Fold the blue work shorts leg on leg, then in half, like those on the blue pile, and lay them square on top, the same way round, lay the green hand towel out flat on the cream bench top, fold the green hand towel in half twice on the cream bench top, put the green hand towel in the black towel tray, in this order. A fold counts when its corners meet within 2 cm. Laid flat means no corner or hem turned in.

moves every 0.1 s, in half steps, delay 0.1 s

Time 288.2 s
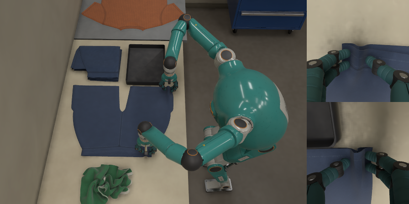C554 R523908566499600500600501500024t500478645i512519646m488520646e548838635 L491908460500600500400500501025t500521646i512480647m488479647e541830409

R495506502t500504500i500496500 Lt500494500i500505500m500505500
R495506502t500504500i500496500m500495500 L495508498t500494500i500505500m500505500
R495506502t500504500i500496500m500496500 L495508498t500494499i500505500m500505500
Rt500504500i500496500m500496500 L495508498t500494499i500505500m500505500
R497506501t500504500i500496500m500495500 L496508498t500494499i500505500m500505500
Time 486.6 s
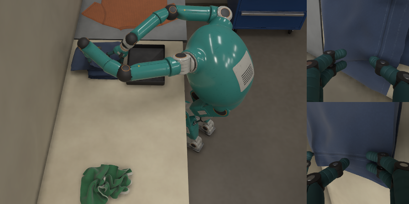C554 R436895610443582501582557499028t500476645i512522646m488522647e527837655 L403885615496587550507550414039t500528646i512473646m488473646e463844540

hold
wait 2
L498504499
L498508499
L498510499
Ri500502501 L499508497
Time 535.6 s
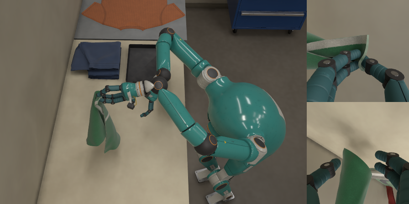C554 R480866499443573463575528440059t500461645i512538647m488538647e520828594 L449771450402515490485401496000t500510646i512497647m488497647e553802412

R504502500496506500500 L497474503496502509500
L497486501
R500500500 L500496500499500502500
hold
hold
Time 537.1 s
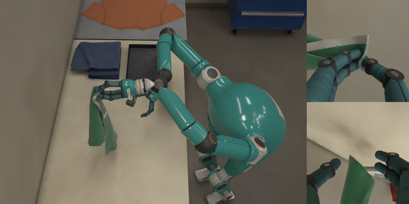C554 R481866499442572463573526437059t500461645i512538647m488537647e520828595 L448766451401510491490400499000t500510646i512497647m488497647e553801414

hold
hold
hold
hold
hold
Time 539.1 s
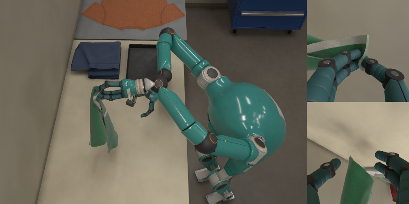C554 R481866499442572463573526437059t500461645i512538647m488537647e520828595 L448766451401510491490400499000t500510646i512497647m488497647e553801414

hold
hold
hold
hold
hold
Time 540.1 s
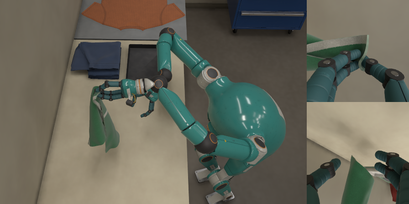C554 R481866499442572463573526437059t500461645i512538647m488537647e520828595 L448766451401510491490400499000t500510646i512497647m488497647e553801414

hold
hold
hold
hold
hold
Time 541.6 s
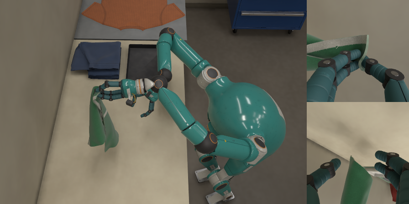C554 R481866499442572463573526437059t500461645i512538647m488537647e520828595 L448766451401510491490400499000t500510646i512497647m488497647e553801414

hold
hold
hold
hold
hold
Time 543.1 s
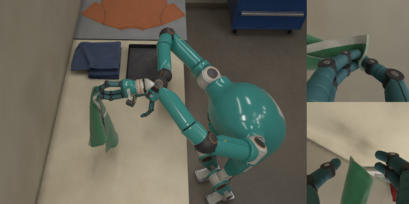C554 R481866499442572463573526437059t500461645i512538647m488537647e520828595 L448766451401510491490400499000t500510646i512497647m488497647e553801414

hold
hold
hold
hold
hold
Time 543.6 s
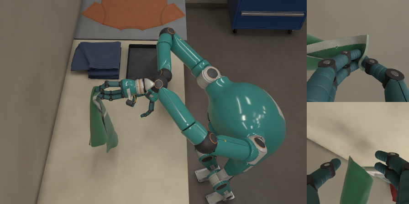C554 R481866499442572463573526437059t500461645i512538647m488537647e520828595 L448766451401510491490400499000t500510646i512497647m488497647e553801414

hold
hold
hold
hold
hold
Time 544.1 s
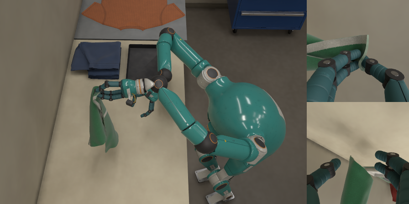C554 R481866499442572463573526437059t500461645i512538647m488537647e520828595 L448766451401510491490400499000t500510646i512497647m488497647e553801414

hold
hold
hold
hold
hold
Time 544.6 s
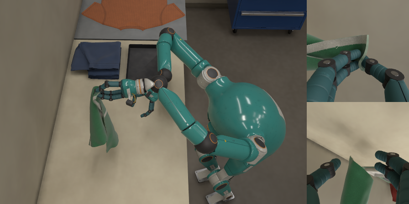C554 R481866499442572463573526437059t500461645i512538647m488537647e520828595 L448766451401510491490400499000t500510646i512497647m488497647e553801414

hold
hold
hold
hold
hold
hold
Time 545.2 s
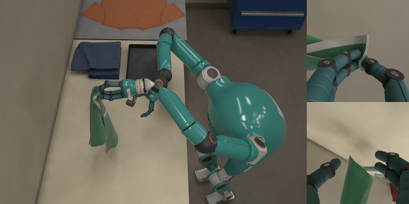C554 R481866499442572463573526437059t500461645i512538647m488537647e520828595 L448766451401510491490400499000t500510646i512497647m488497647e553801414

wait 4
R499500502497500501500 L502500501500504500500
R498500504496498500500 L503502499500508500500
R499500506496494500500 L505504498501512498500
R499500508496492500500 L508504497501516498500
R498502510496492500500 L510504498500520500500
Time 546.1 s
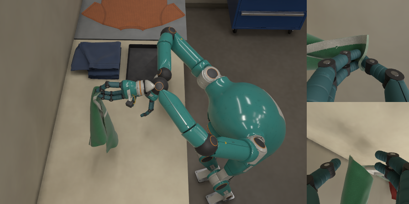C554 R481866499442571461574525437059t500461645i512538647m488538647e523829597 L449767451401510495490400500000t500510646i512497647m488497647e553802411

R497502512494490499500 L512506499500522500500
R497500512494490499500 L512506497498522499500
R497500512494490499500 L512506497498524499500
R498502510494490499500 L514506498501524498500
R498500510494490499500 L514506498501524498500
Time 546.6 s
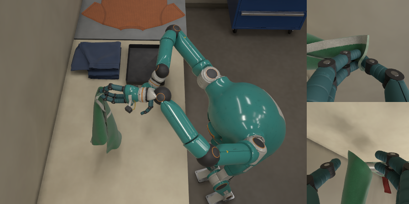C554 R480866502446569451580522444059t500461645i512538647m488538647e529830603 L452768451402511517489401503000t500510646i512497647m488496647e554806400

R497500512494488499500 L514506498500524500500
R495502511493488501500 L514504498500522500500
R497502507493490501500 L514504498501522498500
R499500508494490499500 L514506498501524498500
R497500507494490499500 L513506495500524500500
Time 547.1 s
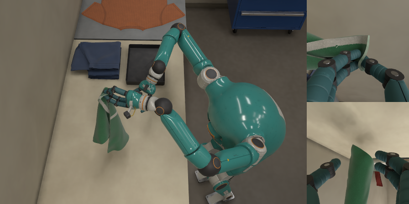C554 R479866505452565441585519451059t500461645i512538647m488538647e536831608 L457770451408512538489401505000t500510646i512497647m488496647e555810393

R497500507494490499500 L514504498500524500500
R497502507494490499500 L515504500500524500500
R497502507494490499500 L516504498501522498500
R496500505494490499500 L516504498501522498500
R496500505493490497500 L516504498500524500500
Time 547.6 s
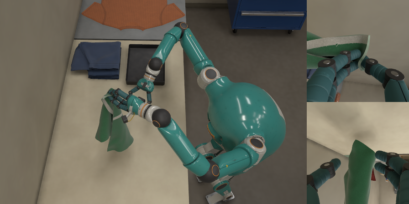C554 R478866506457562434589516458059t500461645i512538647m488538647e540832610 L460771451418512555490401507000t500510646i512497647m488496647e554816389

R498502505494490495500 L515506500498524499500
R498502505495490496500 L516504503498524499500
R496502505495492498500 L518504504500524500500
R497502503493492497500 L519504502500522500500
R497504503494490495500 L519504502500522500500
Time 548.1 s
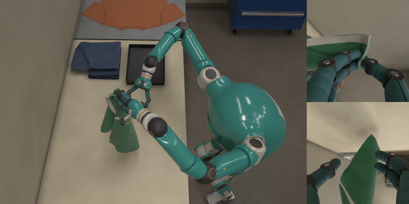C554 R478866508466559427593511465059t500461645i512538647m488538647e541832611 L465772451432513572491401510000t500510646i512497647m488496648e552820389

R498504505494490495500 L520504505500524500500
R496504505495490498500 L520504505500524500500t500485493
R497504503495490498500 L520502505501524498500
R497504501493490497500 L522504505501524498500
R497504503494492495500 L521502507500522500500
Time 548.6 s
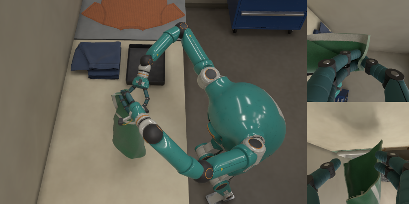C554 R477867508476555420597506474059t500461645i512538647m488538647e541833611 L472774453452513587493401512000t500510646i512497647m488496648e549822392

R497504503495492496500 L521504507498522499500
R497504503495490498500 L523502508498524499500
R497502503495492498500 L519502506500522500500
R497502501495494498500 L517502506500518500500
R498504499496494498500 L514502504500512500500
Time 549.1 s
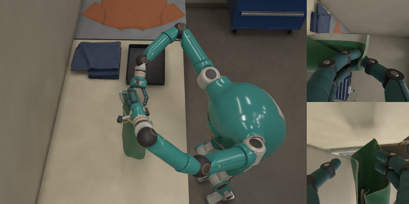C554 R476868509484551416598501482059t500461645i512538647m488538647e539833610 L478775455471514595496401513000t500510646i512497647m488496648e547820397

R498502499498496499500 L510500502500508500500
R500500500499498497500
L502500501
hold
hold
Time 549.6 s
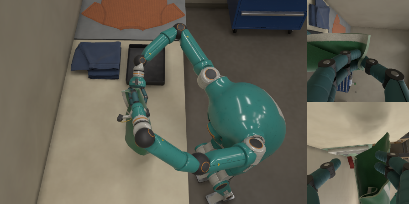C554 R476869509488550414599499486059t500461645i512538647m488538647e538833609 L481775456478514597497401514000t500510646i512497647m488496648e547820399

hold
hold
hold
hold
hold
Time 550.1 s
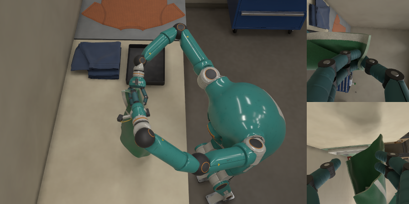C554 R476869509488550414599499486059t500461645i512538647m488538647e538833609 L481775456478514597497401514000t500510646i512497647m488496648e547820399

hold
hold
hold
hold
hold
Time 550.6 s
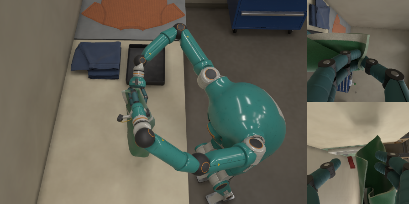C554 R476869509488550414599499486059t500461645i512538647m488538647e538833609 L481775456478514596497401514000t500510646i512497647m488496648e547820399

hold
hold
hold
hold
hold
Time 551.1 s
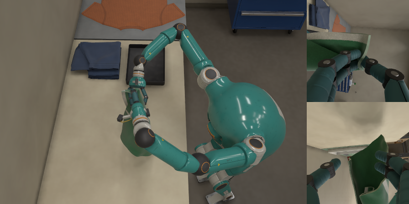C554 R476868509488550414599499486059t500461645i512538647m488538647e538833609 L481775456478514596497401514000t500510646i512497647m488496648e547820399

hold
hold
hold
hold
hold
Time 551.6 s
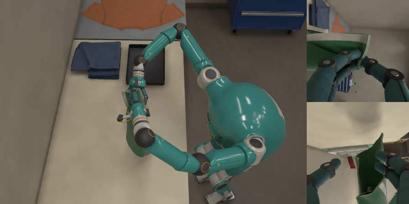C554 R476868509488550414599499486059t500461645i512538647m488538647e538833609 L481775456478514596497401514000t500510646i512497647m488496648e547820399

hold
hold
hold
hold
hold
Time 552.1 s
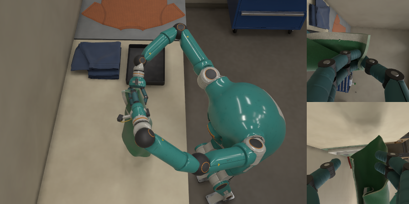C554 R476868509488550414599499486059t500461645i512538647m488538647e538833609 L481775456478514596497401514000t500510646i512497647m488496648e547820399

hold
hold
hold
hold
hold
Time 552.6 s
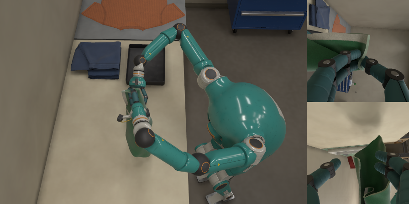C554 R476869509488550414599499486059t500461645i512538647m488538647e538833609 L481775456478514597497401514000t500510646i512497647m488496648e547820399

hold
hold
hold
hold
hold
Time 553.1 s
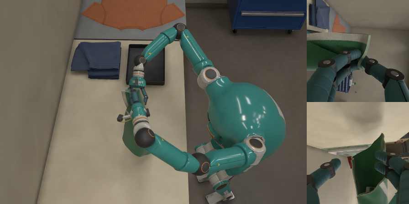C554 R476869509488550414599499486059t500461645i512538647m488538647e538833609 L481775456478514596497401514000t500510646i512497647m488496648e547820399

hold
hold
hold
hold
hold
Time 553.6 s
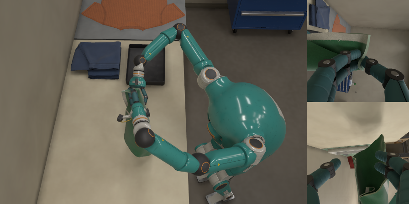C554 R476869509488550414599499486059t500461645i512538647m488538647e538833609 L481775456478514596497401514000t500510646i512497647m488496648e547820399

hold
hold
hold
hold
hold
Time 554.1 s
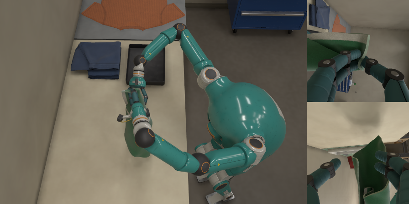C554 R476868509488550414599499486059t500461645i512538647m488538647e538833609 L481775456478514596497401514000t500510646i512497647m488496648e547820399

hold
hold
hold
hold
hold
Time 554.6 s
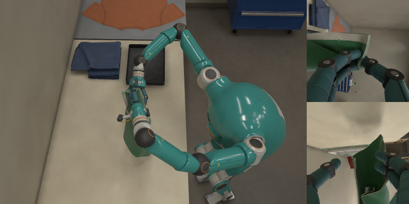C554 R476869509488550414599499486059t500461645i512538647m488538647e538833609 L481775456478514596497401514000t500510646i512497647m488496648e547820399

hold
hold
hold
hold
hold
